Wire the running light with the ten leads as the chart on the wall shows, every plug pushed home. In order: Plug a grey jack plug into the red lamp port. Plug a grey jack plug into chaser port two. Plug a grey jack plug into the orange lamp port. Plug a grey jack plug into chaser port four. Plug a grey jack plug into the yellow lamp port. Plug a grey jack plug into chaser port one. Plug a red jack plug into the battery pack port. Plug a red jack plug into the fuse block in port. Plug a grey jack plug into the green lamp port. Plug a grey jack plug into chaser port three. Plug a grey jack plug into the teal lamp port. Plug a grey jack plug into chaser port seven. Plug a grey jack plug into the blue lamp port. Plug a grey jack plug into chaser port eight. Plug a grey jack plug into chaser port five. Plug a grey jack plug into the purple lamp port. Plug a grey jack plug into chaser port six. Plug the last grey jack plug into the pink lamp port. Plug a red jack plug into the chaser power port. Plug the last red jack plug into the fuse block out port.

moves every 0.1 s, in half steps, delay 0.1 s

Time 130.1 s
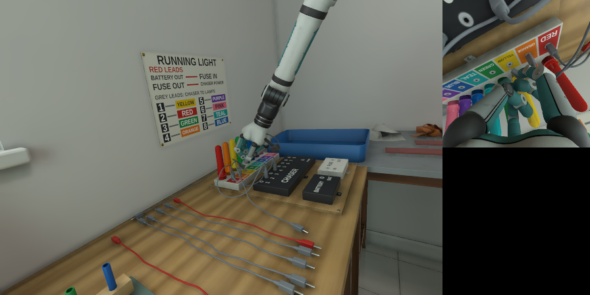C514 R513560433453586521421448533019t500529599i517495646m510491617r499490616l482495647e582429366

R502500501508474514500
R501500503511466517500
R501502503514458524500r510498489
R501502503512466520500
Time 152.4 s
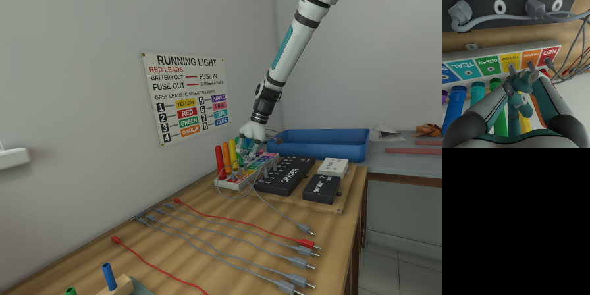C514 R513560433458591501409458504019t500529599i509498646m511491617r500490617l491498645e581434371

R503502499i489502494
R505506498502498501500
R505508498l510501495
R505512498
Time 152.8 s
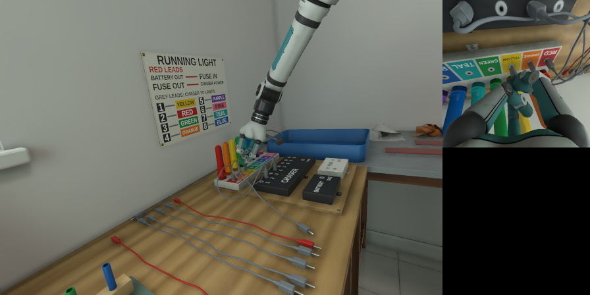C514 R513561433458591502409458503019t500528599i509500645m511491618r500490617l492500645e581434371

R504516497
R505518496
R506520494
R507520495i489498495l509497496
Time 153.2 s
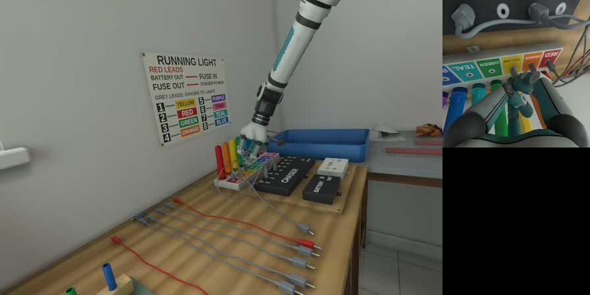C514 R513562433457590502410457503019t500529599i510502645m511492618r500490617l492502645e581434371

R506514497
R508514498l509496496
hold
Rl509495497
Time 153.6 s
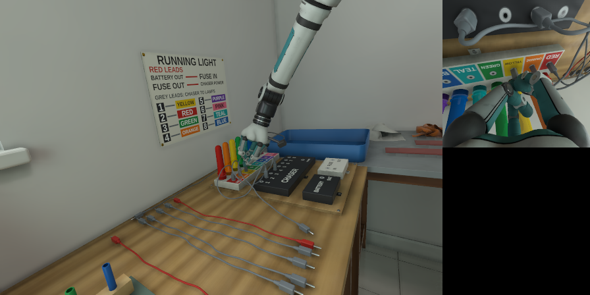C514 R514563433457590502410457503018t500528599i510503645m510492618r500490616l492503644e582434372

R506512497
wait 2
R506508497
R507502495
R505496496
R505494496
